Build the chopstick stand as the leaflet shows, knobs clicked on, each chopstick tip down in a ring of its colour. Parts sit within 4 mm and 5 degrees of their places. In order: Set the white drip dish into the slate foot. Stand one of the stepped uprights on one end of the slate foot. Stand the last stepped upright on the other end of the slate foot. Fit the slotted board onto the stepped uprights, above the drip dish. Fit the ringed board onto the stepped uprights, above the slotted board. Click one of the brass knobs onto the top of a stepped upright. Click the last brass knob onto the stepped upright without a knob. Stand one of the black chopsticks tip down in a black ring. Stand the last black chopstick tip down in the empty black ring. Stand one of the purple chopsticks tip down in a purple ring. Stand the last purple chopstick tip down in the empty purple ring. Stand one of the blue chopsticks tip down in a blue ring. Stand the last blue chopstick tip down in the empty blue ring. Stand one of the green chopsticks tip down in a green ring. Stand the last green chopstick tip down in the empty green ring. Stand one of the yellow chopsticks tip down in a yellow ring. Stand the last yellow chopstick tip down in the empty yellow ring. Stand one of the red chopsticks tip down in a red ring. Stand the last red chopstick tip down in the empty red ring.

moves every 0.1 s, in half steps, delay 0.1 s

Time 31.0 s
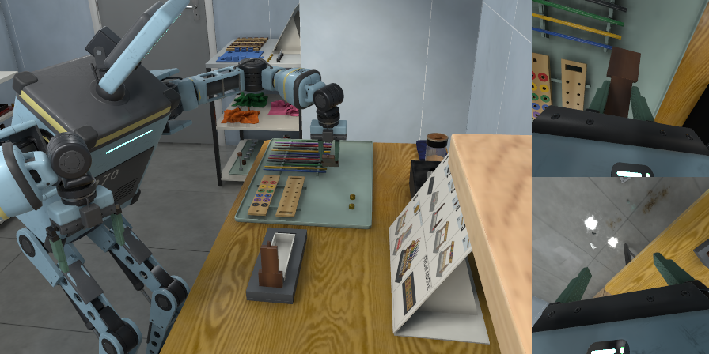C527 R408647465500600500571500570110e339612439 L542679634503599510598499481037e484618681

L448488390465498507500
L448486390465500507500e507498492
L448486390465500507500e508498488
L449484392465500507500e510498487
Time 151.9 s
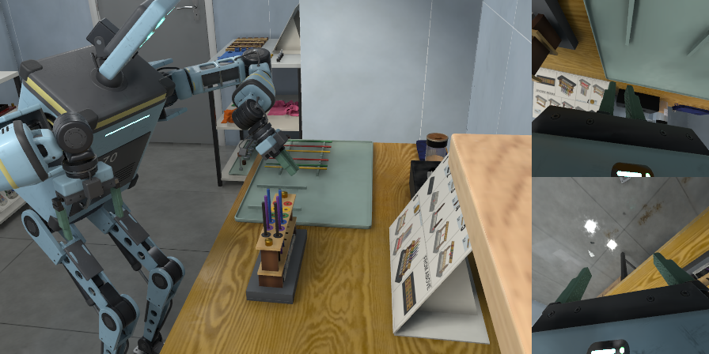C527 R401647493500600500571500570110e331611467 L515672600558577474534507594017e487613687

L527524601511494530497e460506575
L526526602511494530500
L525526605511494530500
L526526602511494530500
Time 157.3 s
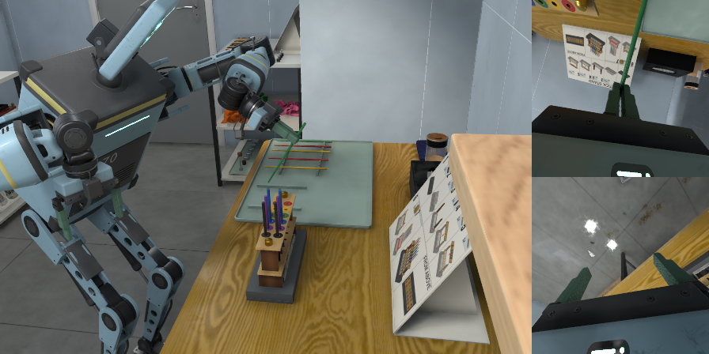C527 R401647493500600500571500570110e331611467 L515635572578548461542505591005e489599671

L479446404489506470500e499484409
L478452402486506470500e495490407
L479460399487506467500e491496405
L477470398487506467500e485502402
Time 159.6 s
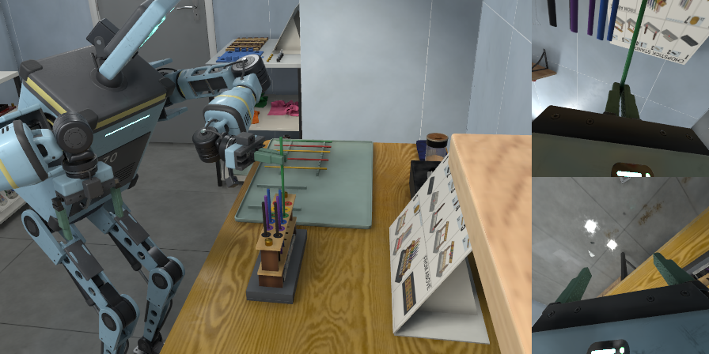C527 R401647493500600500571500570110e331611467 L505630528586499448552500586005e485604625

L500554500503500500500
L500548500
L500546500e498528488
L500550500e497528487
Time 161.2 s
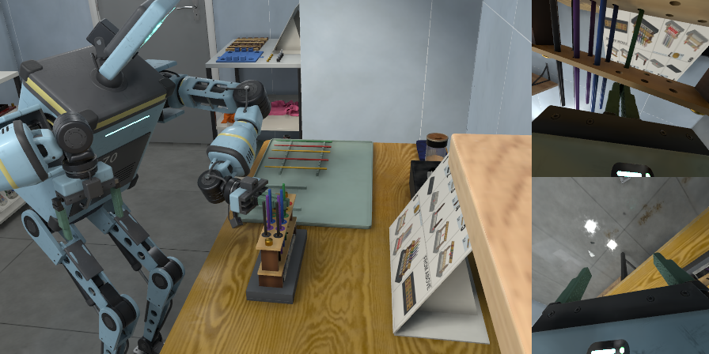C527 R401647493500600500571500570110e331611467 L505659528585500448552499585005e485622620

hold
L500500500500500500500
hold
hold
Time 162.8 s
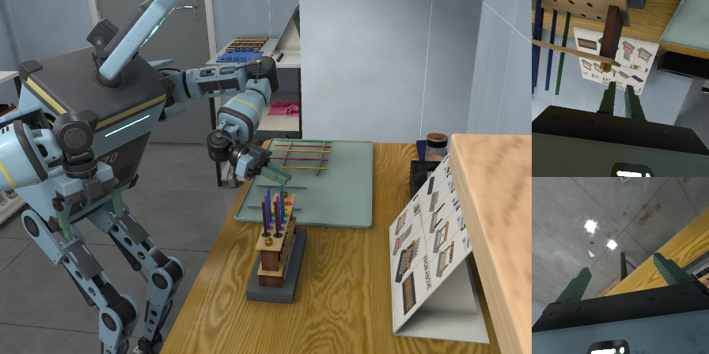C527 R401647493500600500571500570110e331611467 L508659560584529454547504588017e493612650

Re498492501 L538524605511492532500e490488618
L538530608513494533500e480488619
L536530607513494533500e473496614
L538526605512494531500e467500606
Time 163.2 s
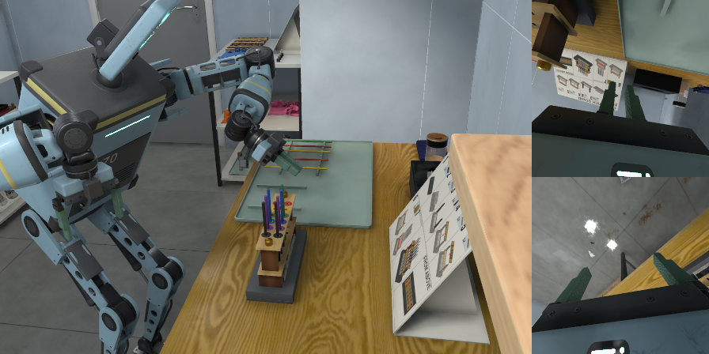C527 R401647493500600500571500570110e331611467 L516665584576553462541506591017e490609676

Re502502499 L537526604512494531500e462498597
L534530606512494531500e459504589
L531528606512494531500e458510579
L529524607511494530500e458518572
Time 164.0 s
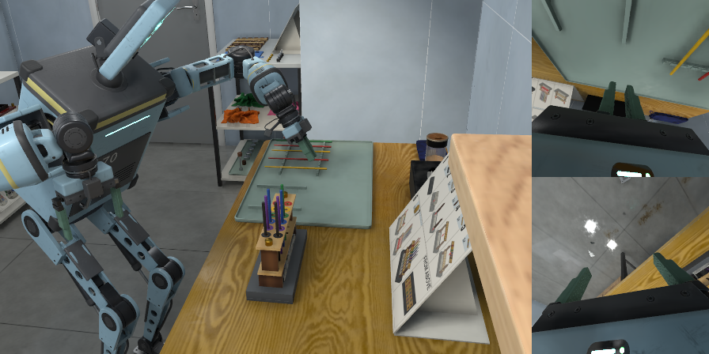C527 R401647493500600500571500570110e331611467 L530676631548586480530506595017e473615712

L517524612509496521500
L515524611508496519497
L513524610507496518500
L512522611507496518500
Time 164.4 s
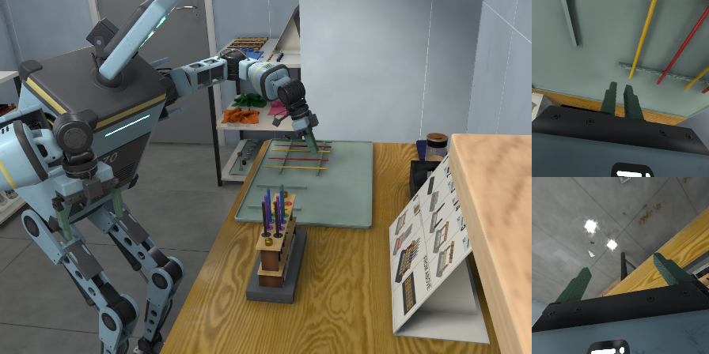C527 R401647493500600500571500570110e331611467 L534682658533594487526504597014e465619720

L513522610507498518500
L515524611508498517500
L515522611508496517500
L512522611508496517500
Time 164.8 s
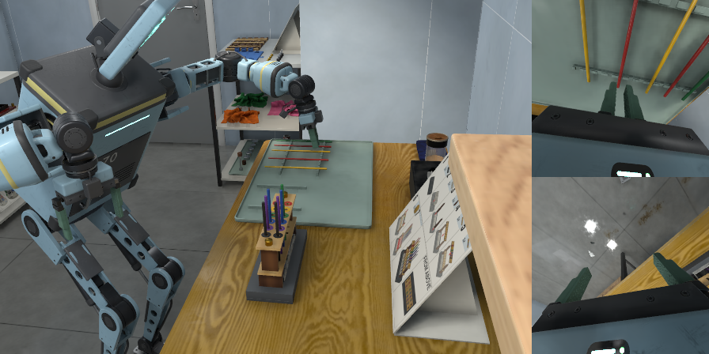C527 R401647493500600500571500570110e331611467 L537687682521598493523502597014e460622725

L513522612507496518500
L515522611507496518500
L514518604507496515500
L512516592507498512500
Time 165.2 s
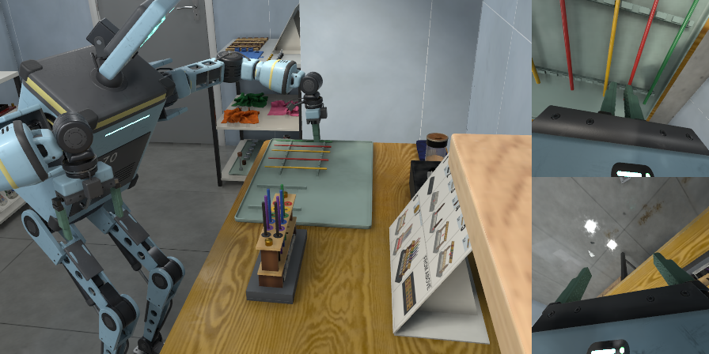C527 R401647493500600500571500570110e331611467 L539691704509600497520501598014e461622724

L508512571506498511500
L506508546505498506500
L503504523
L501502507501500502500
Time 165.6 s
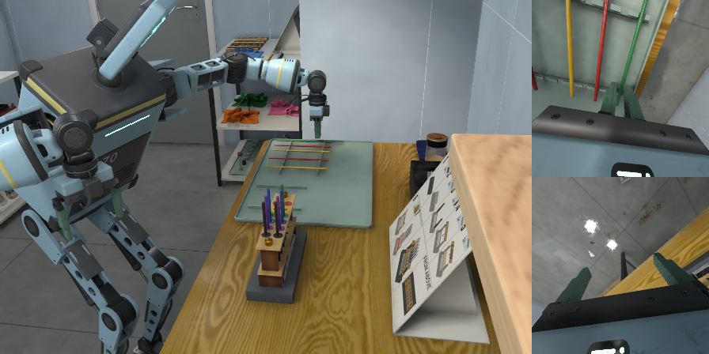C527 R401647493500600500571500570110e331611467 L541694720501600501519499598014e465622720

hold
hold
L500510500
L500522500
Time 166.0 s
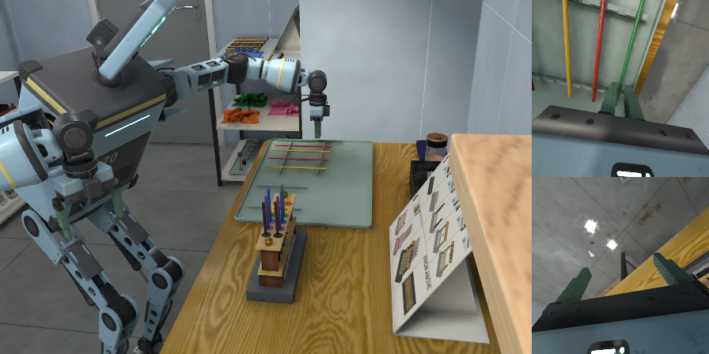C527 R401647493500600500571500570110e331611467 L541694720500600501519499598014e465622720

L502528499
L503526500
L500520500
L500514500
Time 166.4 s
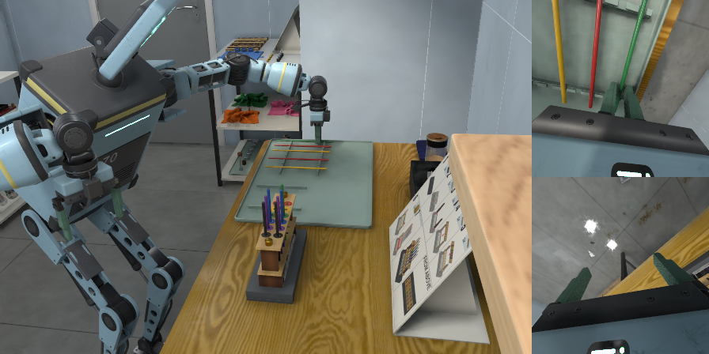C527 R401647493500600500571500570110e331611467 L541700720500600501519499598014e467623719

L500506500
hold
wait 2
L500500500500500500485
hold
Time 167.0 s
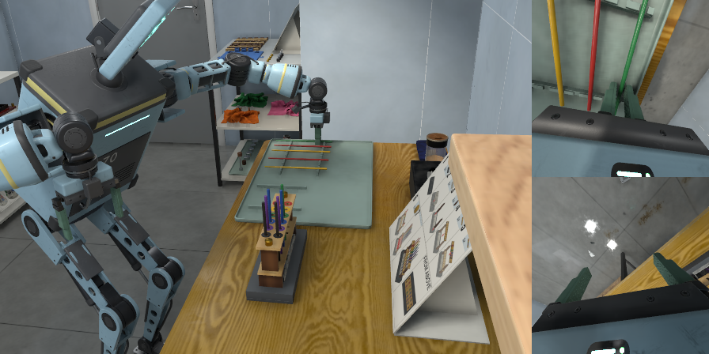C527 R401647493500600500571500570110e331611467 L541701720500600501519499598014e467623718

hold
hold
L500498500
L500484500
L499466496
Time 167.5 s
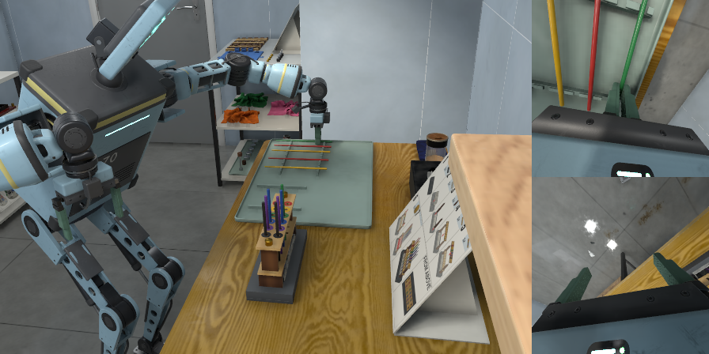C527 R401647493500600500571500570110e331611467 L541701720500600501519499598005e467623718

L495448481499500498500
L490438459499502496500
L485440433497502493500
L481450413495502491500
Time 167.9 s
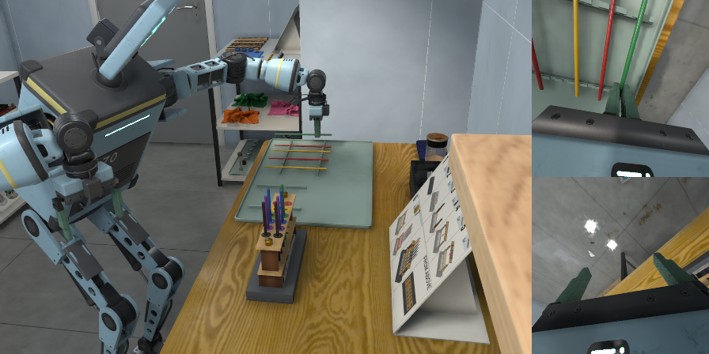C527 R401647493500600500571500570110e331611467 L540691716502600501519499598005e463622722

L481460403495502491500
L480466398495502491500
L480466398497502490500
L479464399496502488500
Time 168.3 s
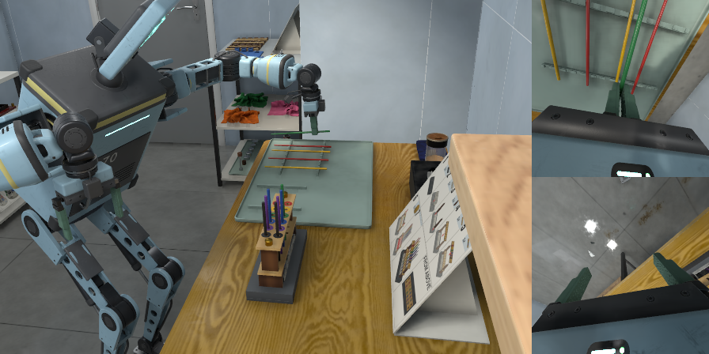C527 R401647493500600500571500570110e331611467 L537682698509600498521500598005e459621725

L479464399494504489500
L480466401494504489500
L482466397494502489500
L480466398495502491500
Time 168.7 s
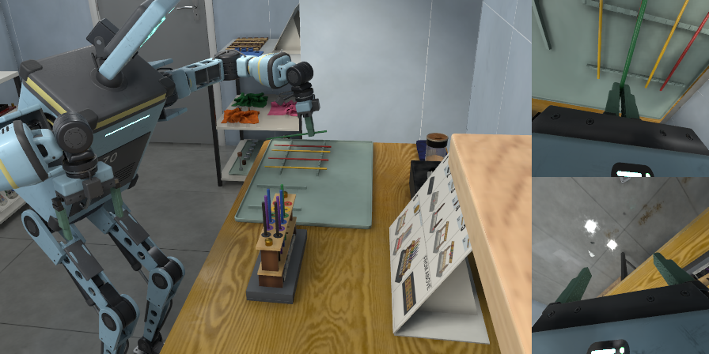C527 R401647493500600500571500570110e331611467 L532673673519598494523501597005e460621724

L479466399497502490500
L481466400496502488500
L481466400494504487500
L480464398494504487500
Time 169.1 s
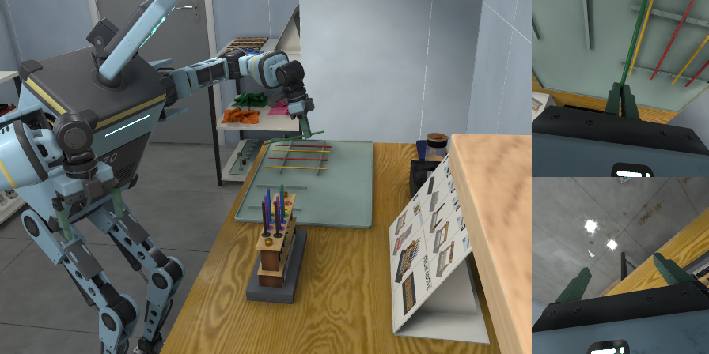C527 R401647493500600500571500570110e331611467 L528666651527596491524503597005e467618718

L479464399493504485500
Re498500501 L479464399491504482500e529440456
L480464401491504479500e527432453
L478458392490504475500
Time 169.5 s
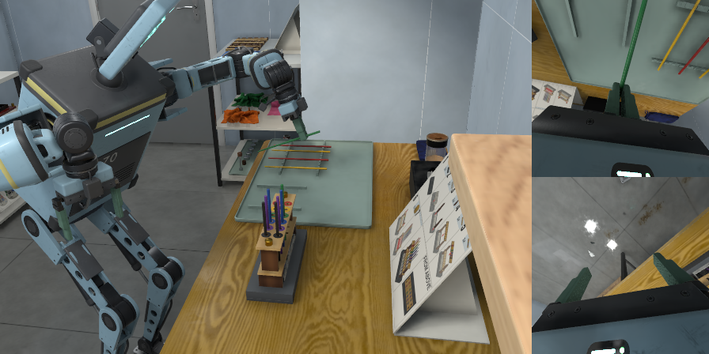C527 R401647493500600500571500570110e331611467 L524659632535592486527504596005e474613710

L476462396492504473500
L479460399488506472500
L479460399488506469500e529470431
L477460398487506467500e527468422
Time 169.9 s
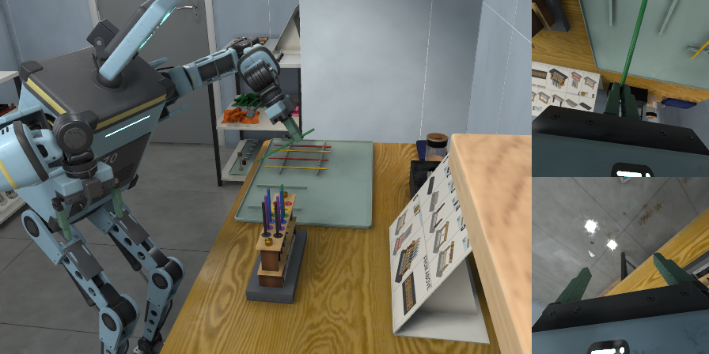C527 R401647493500600500571500570110e331612467 L519650607553581477532506595005e481604697

L477460398487506467500e525470419
L476460399485508466500
L476458399487508464500
L476458399488506466500
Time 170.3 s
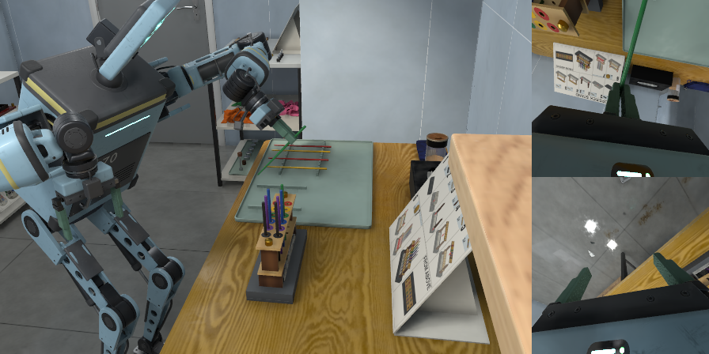C527 R401647493500600500571500570110e331612467 L514641584570563466538507592005e487598679

L474456398487506464500e507480397
L476456399485506466500e498478399
L474456400485506466500
L473458399487506464500
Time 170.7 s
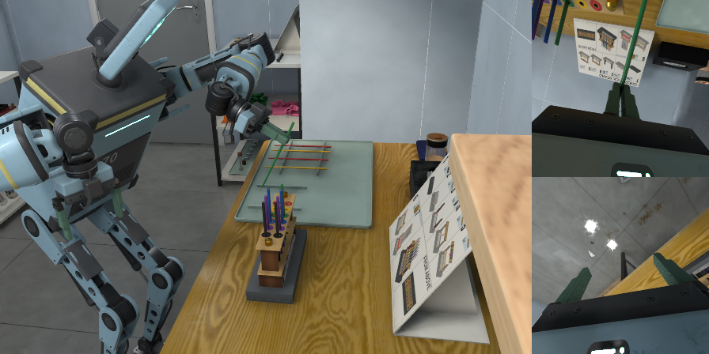C527 R401647493500600500571500570110e331612467 L508632562581540458544505590005e489594657

L472458397487508464500e482496397
L471460400487508467500e475492405
L473470412488506469500e474500413
L477488426490504475500e478510428
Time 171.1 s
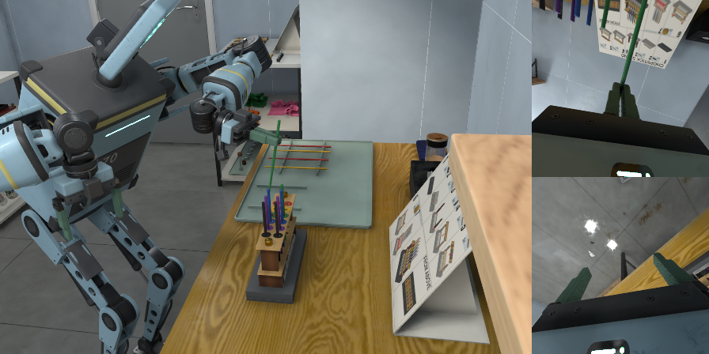C527 R401647493500600500571500570110e331612467 L503624543586517452549502587005e485593635

L487506454495504484500
L494518479498502491500
L499514496
hold
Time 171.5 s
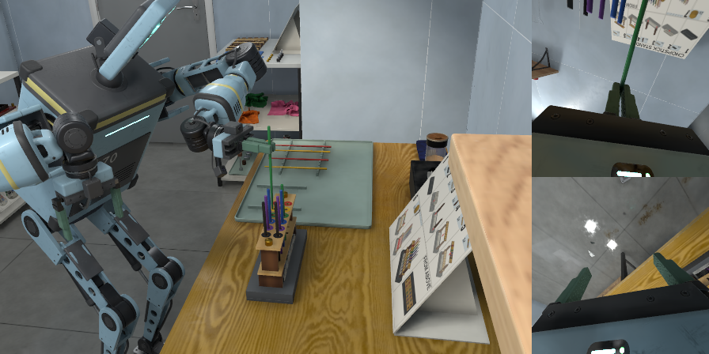C527 R401647493500600500571500570110e331612467 L499622530586500448552499586005e482595624

L500502500
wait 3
L500502500
L503504500
L503508500
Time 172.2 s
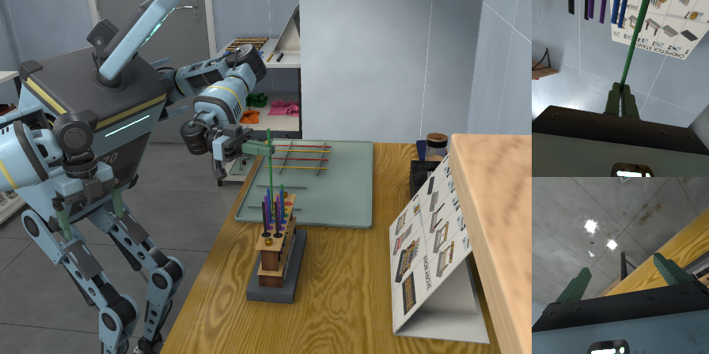C527 R401647493500600500571500570110e331612467 L498624529586500448552499586005e482596623

L500510500
L500516500
L500524500
L500536500e502518493
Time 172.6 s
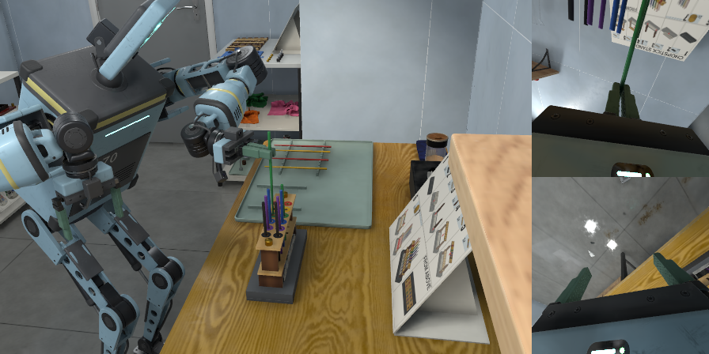C527 R401647493500600500571500570110e331612467 L499626529586500448552499586005e482598623

L500548500e503524490
L500552500e502532486
L500554500e500534484
L502550499e503532490
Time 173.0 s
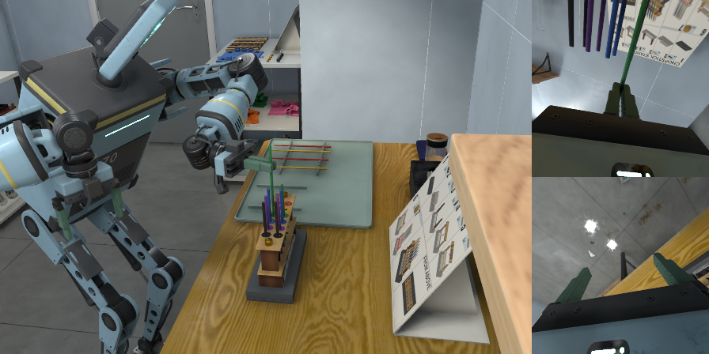C527 R401647493500600500571500570110e331612467 L499636529586500448552499586005e483603621

L503546500e500524490
L500550500e498528488
L500556500499500498500e500534490
L500556500e498536488
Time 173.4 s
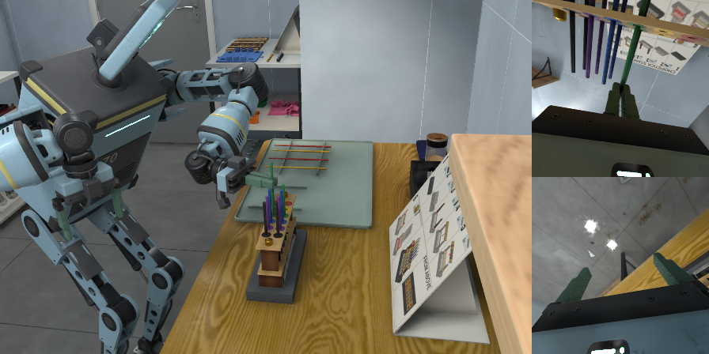C527 R401647493500600500571500570110e331612467 L499646529586500448552499586005e483609619

L501552502e498530491
L501542502
L500524500
L500514500
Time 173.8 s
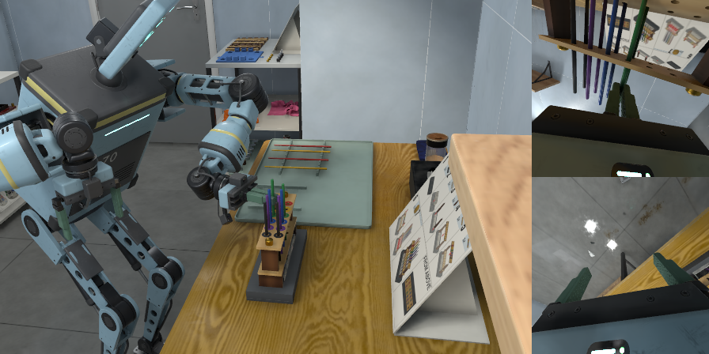C527 R401647493500600500571500570110e331611467 L499657529585499448552500585005e483616616

hold
hold
hold
hold
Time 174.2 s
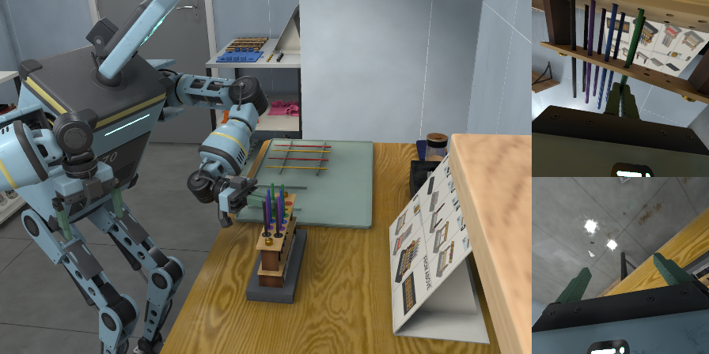C527 R401647493500600500571500570110e331611467 L499659529585499448552500585005e483618616

hold
hold
L500500500500500500512
hold
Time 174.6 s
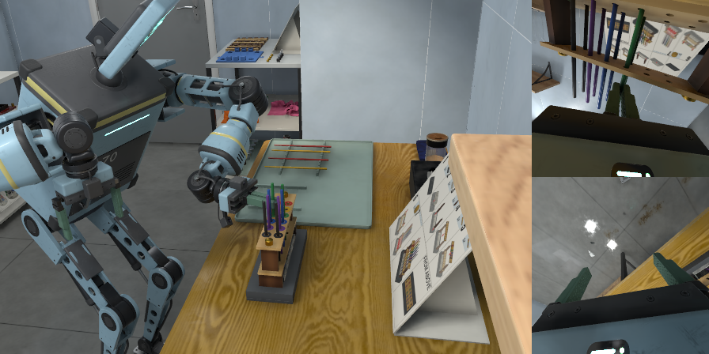C527 R401647493500600500571500570110e331611467 L499659529585499448552500585005e483618616

hold
hold
L494500502
L480500511
